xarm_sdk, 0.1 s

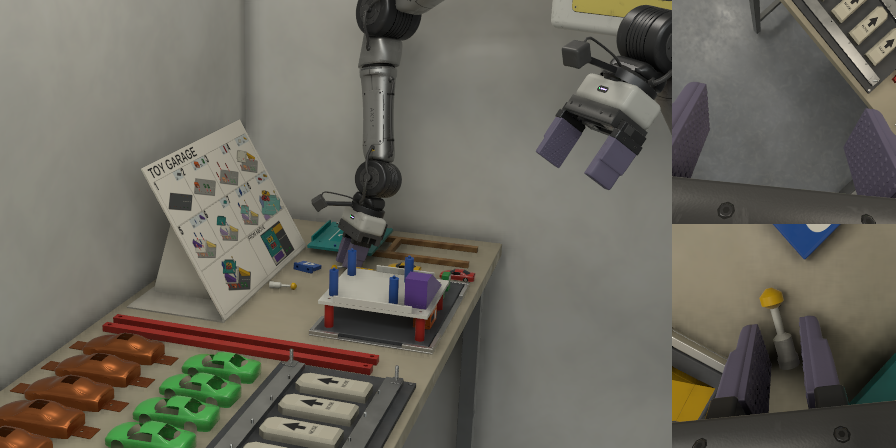R 173 -526 19, 32 -10 -94, -31 -95 -1, 23. L 466 198 421, 54 -19 -82, -34 -94 0, 94. Base. Camera 1451 893 724, -62 -72 -31, -76 65 2
right.set_servo_cartesian([172.8, -526.4, 18.8, -179.7, -19.8, -18.2])
right.set_gripper_position(212)
left.set_servo_cartesian([465.8, 197.8, 420.7, -179.8, -34.9, -19.9])
left.set_gripper_position(850)
base.move(0.0, 0.0, 0.0)

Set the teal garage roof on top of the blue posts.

right.set_servo_cartesian([172.9, -526.0, 19.0, -179.7, -19.8, -18.2])
left.set_servo_cartesian([465.9, 197.8, 421.0, -179.7, -34.9, -19.9])
base.move(-0.1, 0.2, 0.0)
